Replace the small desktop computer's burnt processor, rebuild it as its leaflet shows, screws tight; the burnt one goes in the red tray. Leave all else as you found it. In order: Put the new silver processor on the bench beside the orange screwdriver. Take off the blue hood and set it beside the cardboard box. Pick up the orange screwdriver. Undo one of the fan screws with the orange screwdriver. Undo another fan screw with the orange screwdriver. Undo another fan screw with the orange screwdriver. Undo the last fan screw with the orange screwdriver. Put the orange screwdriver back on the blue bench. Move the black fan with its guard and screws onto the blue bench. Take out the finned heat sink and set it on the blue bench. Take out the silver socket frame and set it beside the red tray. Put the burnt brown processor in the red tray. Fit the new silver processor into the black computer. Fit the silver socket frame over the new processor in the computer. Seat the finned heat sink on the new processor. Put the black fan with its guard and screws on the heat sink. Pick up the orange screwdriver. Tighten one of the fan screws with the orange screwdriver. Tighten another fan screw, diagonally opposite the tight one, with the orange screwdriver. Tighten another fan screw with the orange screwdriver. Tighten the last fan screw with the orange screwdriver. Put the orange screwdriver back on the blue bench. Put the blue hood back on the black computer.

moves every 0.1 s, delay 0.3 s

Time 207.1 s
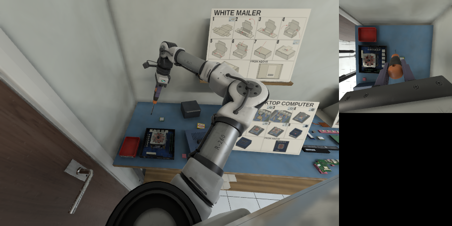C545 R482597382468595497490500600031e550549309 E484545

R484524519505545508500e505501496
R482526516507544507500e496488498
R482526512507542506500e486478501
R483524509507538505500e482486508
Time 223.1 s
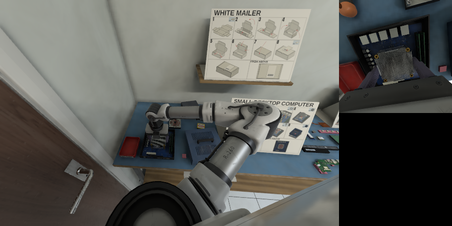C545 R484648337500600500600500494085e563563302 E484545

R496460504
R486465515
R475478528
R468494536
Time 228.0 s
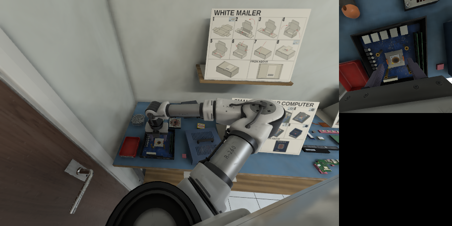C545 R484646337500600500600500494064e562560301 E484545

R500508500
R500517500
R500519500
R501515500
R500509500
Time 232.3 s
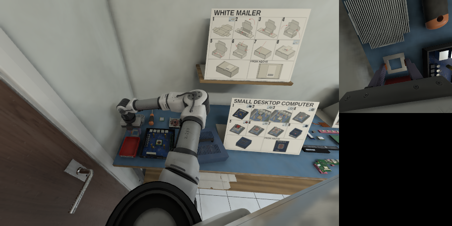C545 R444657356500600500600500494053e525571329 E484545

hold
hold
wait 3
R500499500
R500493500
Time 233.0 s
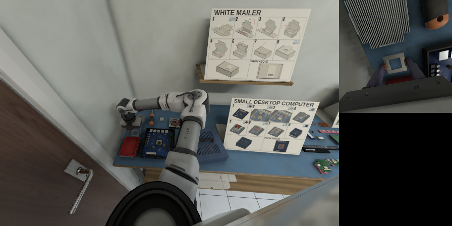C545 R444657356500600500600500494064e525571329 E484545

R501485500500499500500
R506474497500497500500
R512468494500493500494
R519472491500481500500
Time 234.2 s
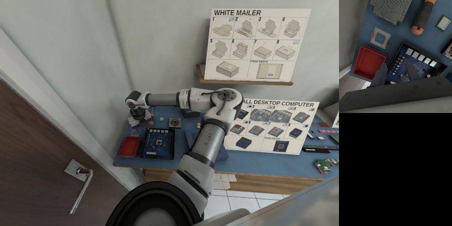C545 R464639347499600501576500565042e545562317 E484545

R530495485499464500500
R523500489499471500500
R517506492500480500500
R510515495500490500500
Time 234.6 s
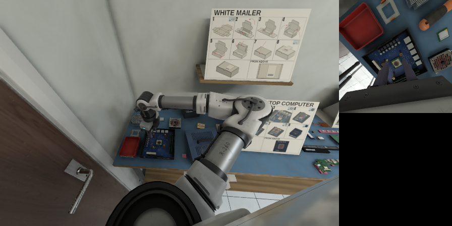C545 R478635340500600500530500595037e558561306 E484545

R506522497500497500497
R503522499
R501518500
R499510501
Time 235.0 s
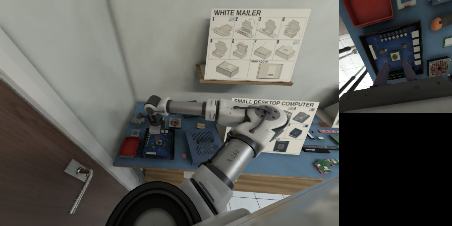C545 R484639337499600500506500600037e564563300 E484545

hold
R500500500
hold
hold
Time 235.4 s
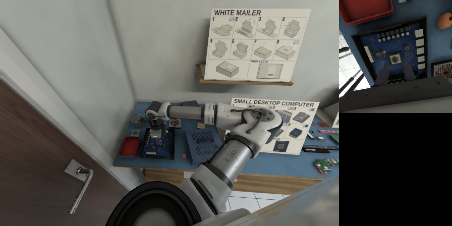C545 R484645337500600500506500600034e565566300 E484545

hold
R500506500
R500511500
R500515501500499500500
R500516501
R500514500
R500510500
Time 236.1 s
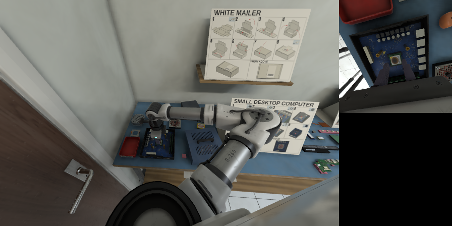C545 R484647337500600500506500600034e564567301 E484545

R500506500
hold
R500501500500500500466
hold
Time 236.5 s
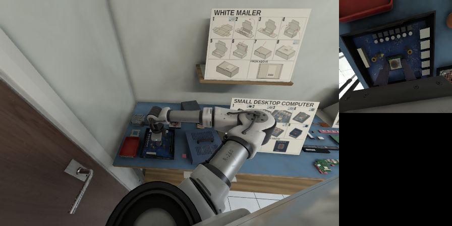C545 R484653337500600500505500600034e564570302 E484545

hold
hold
hold
hold
hold
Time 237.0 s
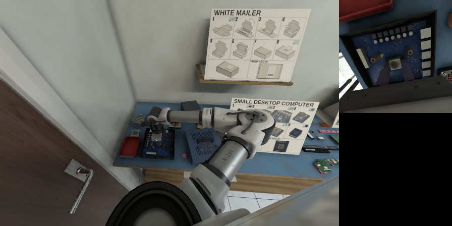C545 R484653337500600500505500600029e564571302 E484545

hold
R500491500
R500480500
R498466499
R495458499500501500500
R488463498500506500500
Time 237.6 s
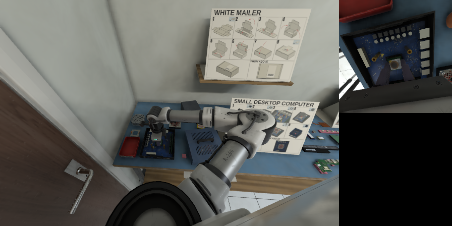C545 R484651337500600500505500600029e564570302 E484545

R479476496499511500500
R472489495499515500500
R468497495500518500500e477499523
R467501495501519500500
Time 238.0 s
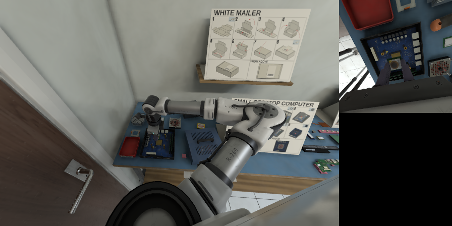C545 R481636336500600500511500599029e563562301 E484545

R466502495500519500500
R465503494500518500500
R465503494500518501500
R466503494501519501500
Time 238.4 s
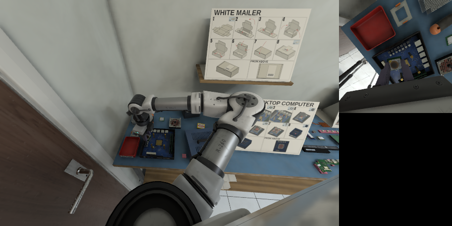C545 R468635334500600500536500593029e554560309 E484545

R467503495501519500500
R471504495500518500500
R476506496500516501500
R481513497500510501500
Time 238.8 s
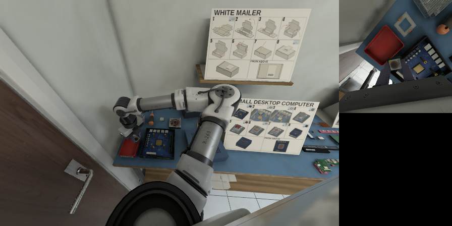C545 R453636332500600500560500580029e542559318 E484545

R486520498500505500500
R492522498
R497519500
R500511500
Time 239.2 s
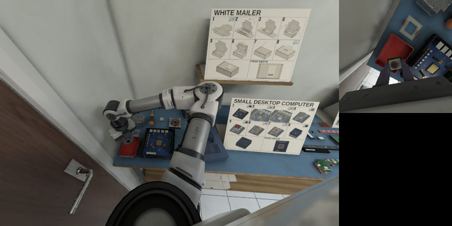C545 R444640330500600500574500568029e532560324 E484545

hold
hold
hold
R500500500
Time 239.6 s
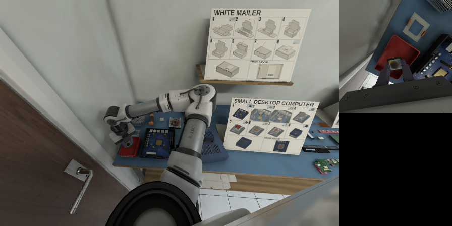C545 R443647330500600500574500567029e529564326 E484545

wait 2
R500506500
R500513500
R500516500
R500516500
R500513500
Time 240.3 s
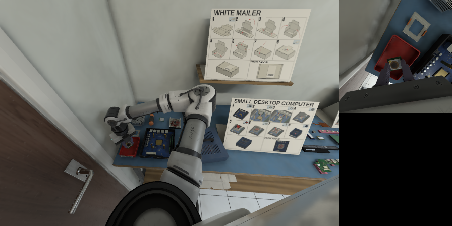C545 R443648330500600500574500567029e529564327 E484545

R500510500
R500506500
R500502500500500500510
R500500500500500500509
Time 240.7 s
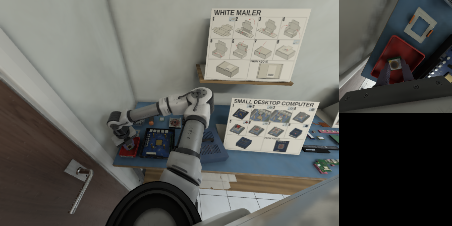C545 R443654330500600500574500567029e528568327 E484545

hold
hold
hold
hold
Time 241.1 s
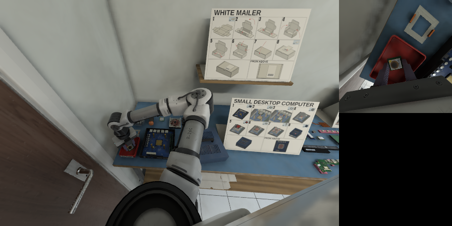C545 R443655330500600500574500567039e528568328 E484545

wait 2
R500491500
R500481500
R502468502
R505461506500501500500
R513466517500506500500
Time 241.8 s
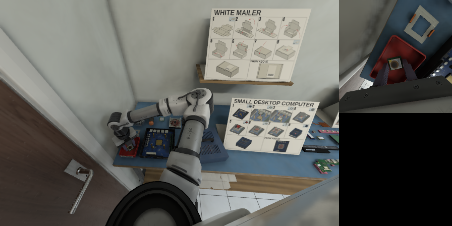C545 R443654330500600500574500567038e528568327 E484545

R521478528500512500500
R528489537500516500500
R531496541500517500500
R533499543500517500500
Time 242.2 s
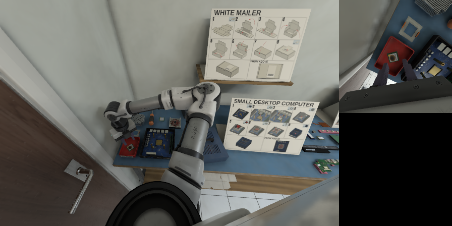C545 R445640333500600500576500564038e532560324 E484545

R533499543500517500497e514506493
R532499543500517500500
R532499543500517500500
R533499542500517499500
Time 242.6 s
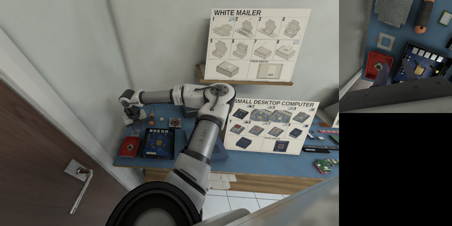C545 R458637350500600500589500545038e540559320 E484545

R532499542501517499500
R531500541501517500500
R529501538501516500500
R523506530500513500500
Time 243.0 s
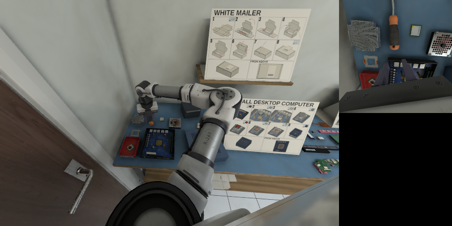C545 R471637367500600499598500521035e544561318 E484545

R515511521500509500500
R508518512
R504523506
R501522502
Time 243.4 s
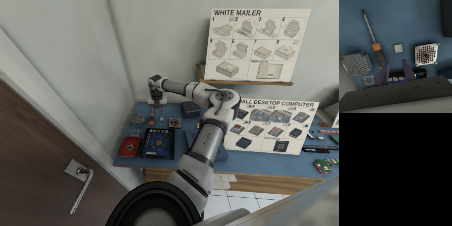C545 R483638383500600499600500499035e544564318 E484545

R500518501
R500510500
hold
hold
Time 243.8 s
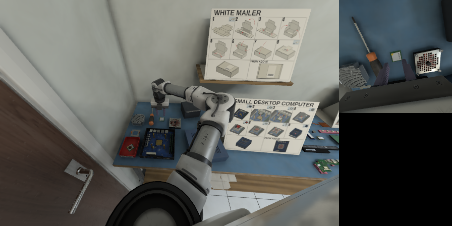C545 R486646386500600499600500495035e543568320 E484545

R500500500
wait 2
R501506500
R502512500
R502516501
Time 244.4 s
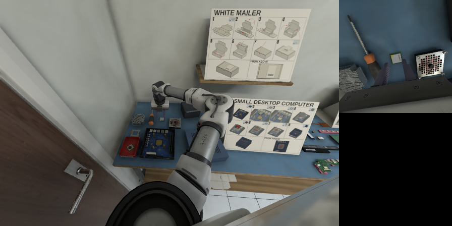C545 R486649386500600500600500495035e543570320 E484545

R502516502
R502514501
R501510500
R500506500
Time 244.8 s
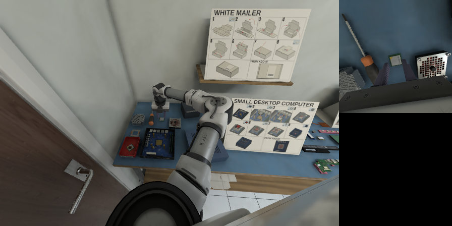C545 R486653386500600499600500495035e543572320 E484545

hold
R500502500500499500465
hold
hold
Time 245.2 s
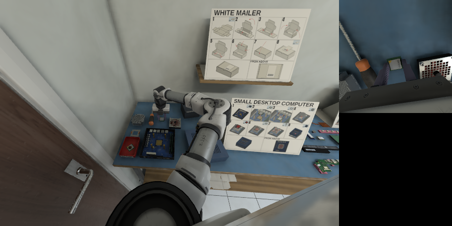C545 R487657387500600500600500495035e543574321 E484545

hold
hold
hold
hold
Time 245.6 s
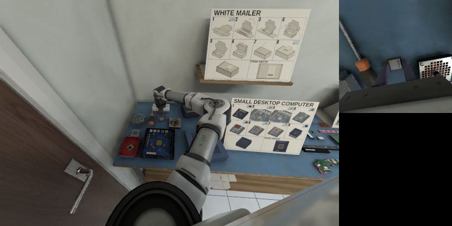C545 R487657387500600500600500496030e543574321 E484545

hold
R500493500
R500483499
R500471495500499500500
R500465488500496500500
R500471482500486500500
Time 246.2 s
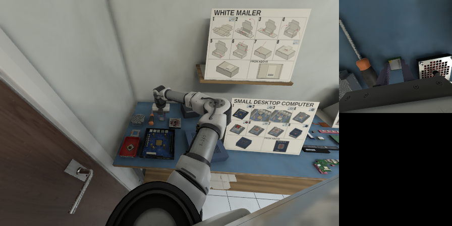C545 R487655386500600500600500496029e543574320 E484545

R499481477500476500500
R499489472500470500500
R498491469499469500500
R499492467499470500500
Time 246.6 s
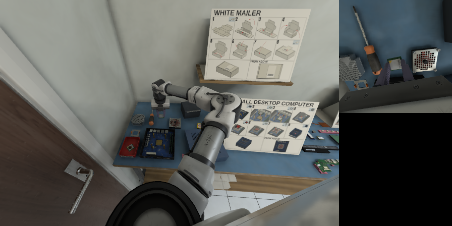C545 R487643381500600500600500510029e546566318 E484545

R499492466499470500500
R499492466500469500500
R499493466500469500500
R498493466499470500500
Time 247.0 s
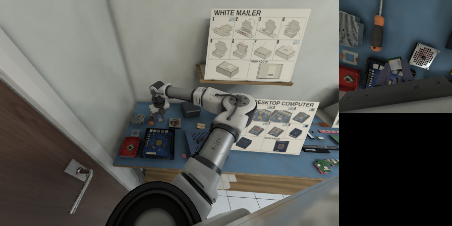C545 R486639368500600500586500552029e553563312 E484545

R499493466499470499500
R499493467499470499500e513501487
R499494468499470500500e511501488
R499498473499472500500e509501490
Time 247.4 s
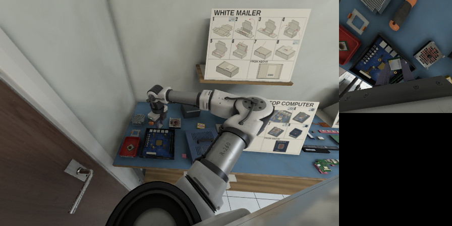C545 R485636354500600500555500584029e559560306 E484545

R499502479499475500500
R499510483499484500500
R500517487500493500500
R500522492
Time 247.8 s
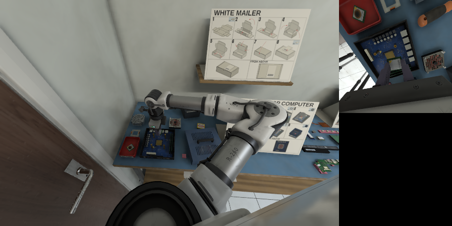C545 R485634341500600500516500599029e563560301 E484545

R500524498
R500523500
R500518500
R500510500
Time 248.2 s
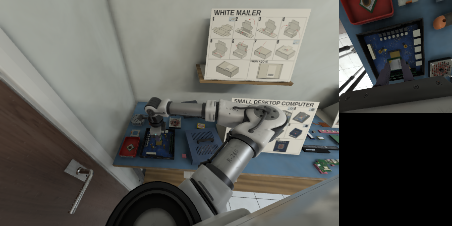C545 R485641337500600500505500600029e564563300 E484545

hold
hold
hold
hold
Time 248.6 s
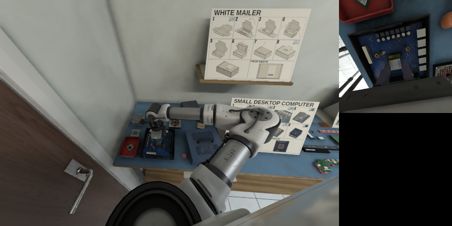C545 R485648337500600500505500600029e564567301 E484545

R500504500499500499500
R501509499498500499500
R501511499498500498500
R501510499498500498500
R500507500
R500505500
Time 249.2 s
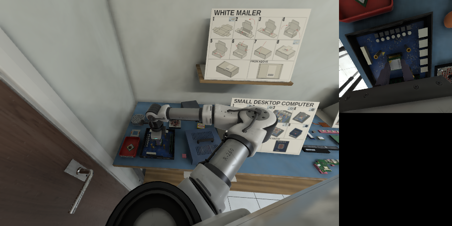C545 R485650336501600498506502600029e563568302 E484545

R500503500
R499502501
R498501502
R498501503
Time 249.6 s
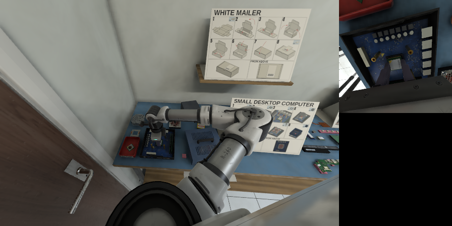C545 R485653336503600497506503600029e562569304 E484545

R498501503
R498501503
R498501503501500501500
R498502503502500502500
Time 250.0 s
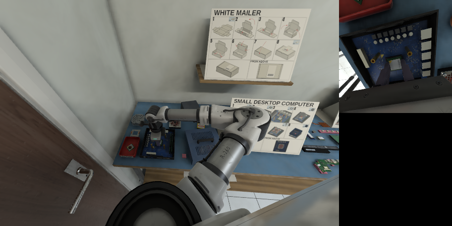C545 R484653337503600497505503600029e562569304 E484545

R499502502503500502500
R500501501503500502500
R501501500502500502500
hold
